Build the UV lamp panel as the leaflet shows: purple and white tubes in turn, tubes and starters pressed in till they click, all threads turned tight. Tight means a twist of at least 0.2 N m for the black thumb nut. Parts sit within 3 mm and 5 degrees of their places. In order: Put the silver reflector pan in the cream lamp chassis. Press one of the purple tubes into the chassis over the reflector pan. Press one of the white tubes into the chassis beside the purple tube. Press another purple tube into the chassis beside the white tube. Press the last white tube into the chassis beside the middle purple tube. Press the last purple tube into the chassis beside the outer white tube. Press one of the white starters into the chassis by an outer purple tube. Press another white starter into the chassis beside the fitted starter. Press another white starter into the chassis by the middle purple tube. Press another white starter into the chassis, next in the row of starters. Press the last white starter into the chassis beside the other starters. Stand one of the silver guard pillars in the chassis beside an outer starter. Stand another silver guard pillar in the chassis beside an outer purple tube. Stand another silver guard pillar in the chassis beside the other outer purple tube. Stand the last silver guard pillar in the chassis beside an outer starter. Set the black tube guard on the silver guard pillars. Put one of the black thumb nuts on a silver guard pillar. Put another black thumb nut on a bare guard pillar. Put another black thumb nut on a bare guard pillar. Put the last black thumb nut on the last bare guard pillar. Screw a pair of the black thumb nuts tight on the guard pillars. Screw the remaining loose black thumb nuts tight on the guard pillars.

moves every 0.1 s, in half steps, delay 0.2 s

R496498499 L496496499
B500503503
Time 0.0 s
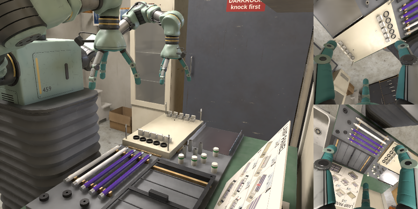C518 R464542438500600500550500587142t500418647i571541647m429541647e427500381 L515557523500600500450500413142t500582647i571459647m429459647e477486581

B500510512
B500519525
B500530539
B500539551
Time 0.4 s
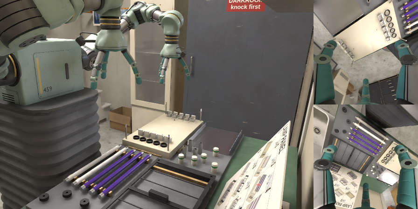C518 R466542442500600501547499588142t500418647i571541647m429541647e432500385 L515556528500600501453501412142t500582647i571459647m429459647e476486587

L503502514 B499548561
B498554569
B498560576
B498563580
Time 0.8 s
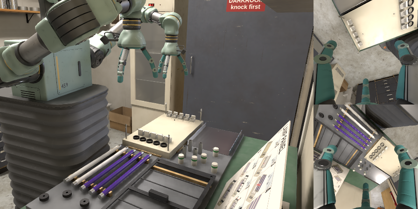C518 R482542474499600500532500595142t500418647i571541647m429541647e457500411 L516557566499600500468500405142t500582647i571459647m429459647e467486617

B497564583
B497564582
B497563580
B498559576
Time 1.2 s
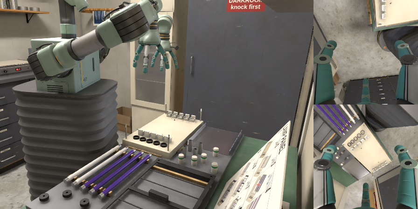C518 R494542526500600500507500600142t500418647i571541647m429541647e483500452 L504557624500600500493500400142t500582647i571459647m429459647e447486655

B498554569
B499547560
B499539549
R499498491 L499496491 B500529538
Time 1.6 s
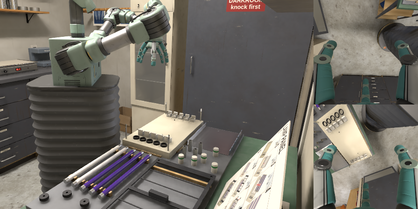C518 R495542561500600500491500600142t500418647i571541647m429541647e498500491 L488557659500600499510499400142t500582647i571459647m429459647e423486684

B500519525
B500509512
hold
hold
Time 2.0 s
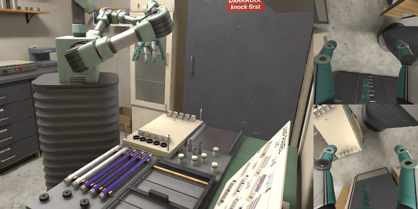C518 R493542577500600500483500598142t500418647i571541647m429541647e502500508 L478557675500600499517499402142t500582647i571459647m429459647e412486694

hold
hold
hold
hold
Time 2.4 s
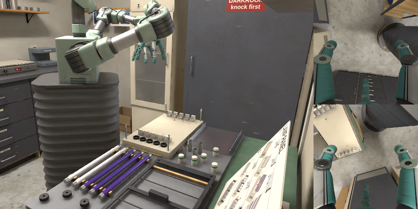C518 R493542575500600500483500599142t500418647i571541647m429541647e501500508 L479557673500600500517500402142t500582647i571459647m429459647e412486694

hold
hold
hold
hold
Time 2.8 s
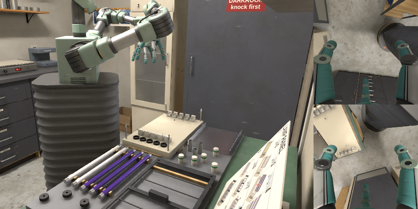C518 R493542577500600500483500598142t500418647i571541647m429541647e501500509 L479557674500600500517500402142t500582647i571459647m429459647e412486694

hold
E499500
E484496
E456488
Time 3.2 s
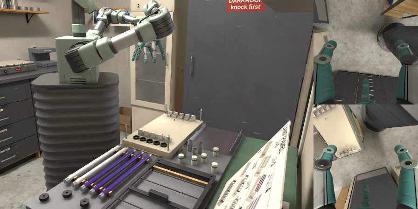C518 R493542576500600500483500598142t500418647i571541647m429541647e501500509 L479557674500600500517500402142t500582647i571459647m429459647e412486694

E421479
E393472
E382470
E391472
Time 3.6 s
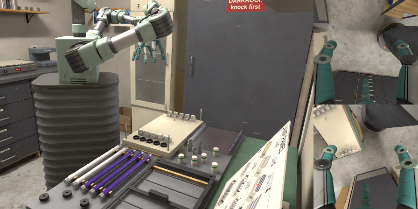C518 R493542576500600500483500598142t500418647i571541647m429541647e501500508 L479557674500600500517500402142t500582647i571459647m429459647e412486694

E419479
hold
hold
hold
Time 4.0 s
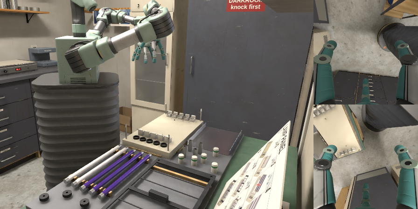C518 R493542576500600500483500598142t500418647i571541647m429541647e501500509 L479557674500600500517500402142t500582647i571459647m429459647e412486694

hold
hold
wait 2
R511498480500502500500t500508500i493496500m507496500
R528498464500504500500t500512500i490494500m510494500
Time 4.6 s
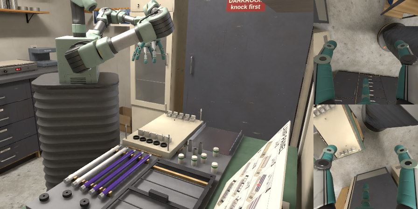C518 R493542576500600500483500598142t500418647i571541647m429541647e501500509 L479557674500600500517500402142t500582647i571459647m429459647e412486694

R552498439500512500500t500511500i490494500m510494500
R570498419500520500500t500509499i491495499m509495499
R587498400500528500500t500506500i491495500m509495500
R596498392500530500500t500505500i490495500m509495500
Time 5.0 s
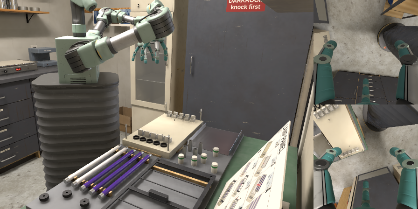C518 R501542568499600500489500599121t500431647i559534647m441534647e501500500 L479557674500600500517500402142t500582647i571459647m429459647e412486694

R600498387499530498500t500505500i496498500m504498500
R600496387499532498500t500507500i496498500m504498500
R600496387499532498500t500508500i497498500m503498500
R600498387499532498500t500504501i489493500m511494500
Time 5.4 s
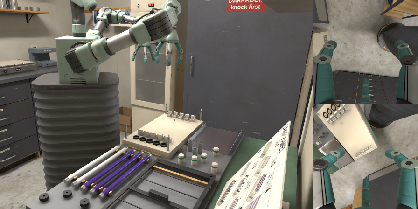C518 R519542549499600500507500600105t500438647i551530647m448530647e497501484 L479557674500600500517500402142t500582647i571459647m429459647e412486694

R600498387499532498500t500499500i498499500m502499500
R600498387499532498500t500501500
R597502391499530498500
R595510396499528498500
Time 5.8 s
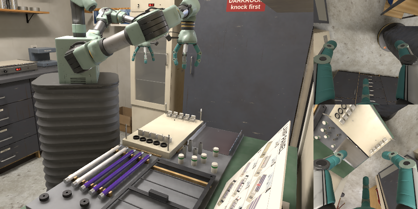C518 R537542529499600501527500596095t500441647i546527647m453527647e494501476 L479557674500600500517500402142t500582647i571459647m429459647e412486694

R585524407498526499500i501500500
R574538418498524499500
R561558432498520499500
R549574444499516498500
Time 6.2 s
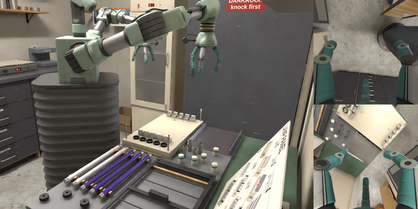C518 R553546511499600500543500590096t500443647i548528647m452528647e495503475 L479557674500600500517500402142t500582647i571459647m429459647e412486694

R538596455
R526614466
R515632479499502498500
R506642490
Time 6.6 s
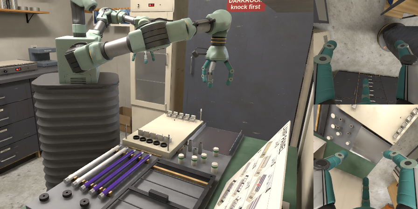C518 R561562503500600500549500587096t500443647i548528647m452528647e498513474 L479557674500600500517500402142t500582647i571459647m429459647e412486694

R499646498
R498646499
R496638499
R496628499
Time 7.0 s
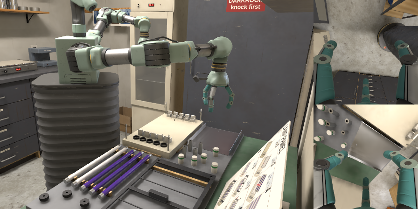C518 R563591502500600500550500587096t500443647i548528647m452528647e499529470 L479557674500600500517500402142t500582647i571459647m429459647e412486694

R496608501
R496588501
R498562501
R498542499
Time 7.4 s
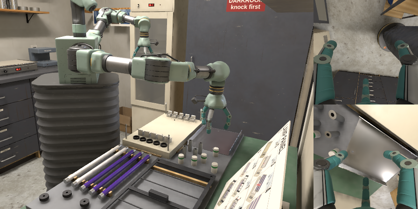C518 R562609502500600500549500587096t500443647i548528647m452528647e499541471 L479557674500600500517500402142t500582647i571459647m429459647e412486694

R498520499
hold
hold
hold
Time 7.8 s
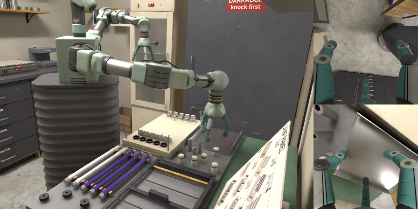C518 R562615502500600500550500587096t500443647i548528647m452528647e499544471 L479557674500600500517500402142t500582647i571459647m429459647e412486694

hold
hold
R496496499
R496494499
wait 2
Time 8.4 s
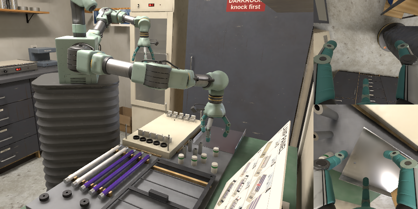C518 R562615502500600500550500587096t500443647i548528647m452528647e499544471 L479557674500600500517500402142t500582647i571459647m429459647e412486694

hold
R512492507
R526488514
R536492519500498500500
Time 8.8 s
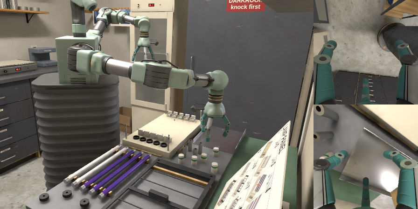C518 R563614502500600500550500587096t500443647i548528647m452528647e499544471 L479557674500600500517500402142t500582647i571459647m429459647e412486694

R531502515
R519506509
R507504502
hold
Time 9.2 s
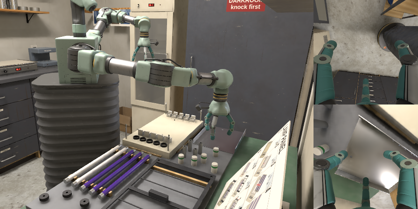C518 R569614505500600500549500587096t500443647i548528647m452528647e503544480 L479557674500600500517500402142t500582647i571459647m429459647e412486694

hold
hold
R498508499
R499518498
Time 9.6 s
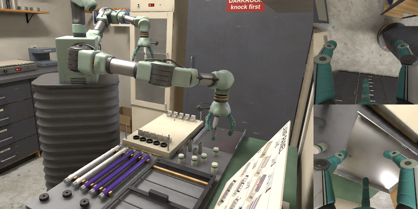C518 R569614505500600500549500587096t500443647i548528647m452528647e503544480 L479557674500600500517500402142t500582647i571459647m429459647e412486694

R500530500
R500532500
R496530501
R496522499
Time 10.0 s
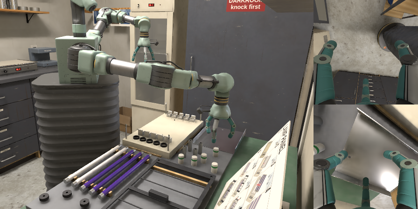C518 R569619505500600500549500587096t500443647i548528647m452528647e503547482 L479557674500600500517500402142t500582647i571459647m429459647e412486694

R496510499
hold
hold
hold
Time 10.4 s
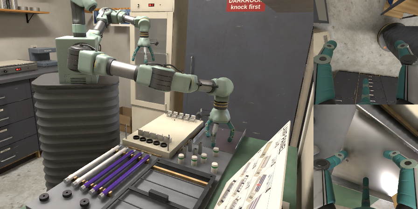C518 R569622505500600500549500587096t500443647i548528647m452528647e503549482 L479557674500600500517500402142t500582647i571459647m429459647e412486694

Ri509506501m492504501
Ri514509498m485509498
Ri519511496m480511496
Ri520511494m480511494
Ri519511492m481511492
Ri518510491m483510491
